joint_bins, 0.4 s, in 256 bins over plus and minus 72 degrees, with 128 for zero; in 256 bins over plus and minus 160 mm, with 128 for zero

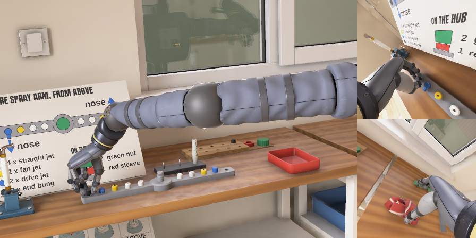R joints 87 40 -62 108 -118 98 -122, 557 -157 1052, 0 0 -100, 100 0 0, 96, tips 15 -12 123, 21 106 124, 4 106 125, -13 107 122, -28 104 102. L joints 71 79 -85 51 66 -53 55, 443 804 833, -1 -1 -100, -30 -95 2, 7, tips 15 -34 124, 24 -55 124, 6 -57 124, -10 -42 57, -22 -42 51. Torso joints 617. Base. Camera -806 761 1314, 96 -16 -24, -18 -98 -6

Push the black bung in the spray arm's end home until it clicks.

128 128 128 128 128 128 128 255 128 128 128 128 128 128 128 128 128 128 128 128 128 128 128 134 118 121 109 139 123 112 0 128 128 128 128 128 128 128 128 128 128 128 128 128 128 128 129 128 128 128
